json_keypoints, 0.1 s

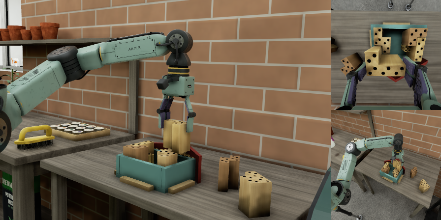R 726 -161 167, 0 0 -100, -11 99 0, 83. Base. Camera -19 -880 360, 69 71 -14, 72 -69 3
{"arm": {"points": [726.1, -160.4, 287.3, 731.2, -211.5, 167.3, 720.3, -109.5, 167.3]}, "base": [0.0, 0.0, 0.000]}

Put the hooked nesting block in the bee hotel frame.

{"arm": {"points": [725.8, -160.1, 282.4, 730.5, -206.9, 162.5, 720.5, -113.7, 162.4]}, "base": [-0.1, 0.1, 0.000]}
